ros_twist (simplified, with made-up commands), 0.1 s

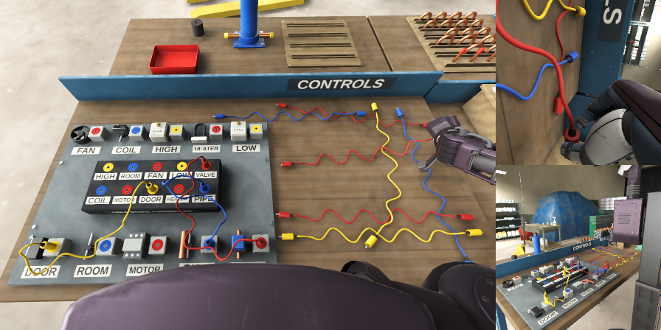R 494 -568 67, 15 -76 -63, 98 20 0, 4, tips 12 27 104, 13 51 105, 6 37 54, -8 34 49, -18 33 44. Base. Head 0 62. Camera 115 -4 608, 47 0 -88, 0 -100 0

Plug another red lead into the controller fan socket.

twist: {linear: {x: -0.001, y: 0.022, z: 0.037}, angular: {x: 0.00, y: 0.00, z: 0.00}}
gripper: {position: 0.000}
thumb: {thumb_x: 0.000, thumb_y: 0.000, thumb_z: 0.000}
index: {index_x: 0.000, index_y: 0.000, index_z: 0.000}
middle: {middle_x: 0.000, middle_y: 0.000, middle_z: 0.000}
ring: {ring_x: 0.000, ring_y: 0.000, ring_z: 0.000}
little: {little_x: 0.000, little_y: 0.000, little_z: 0.000}
cmd_vel: {linear: {x: 0.000, y: 0.000}, angular: {z: 0.00}}
head: {pan: 0.00, tilt: 0.00}
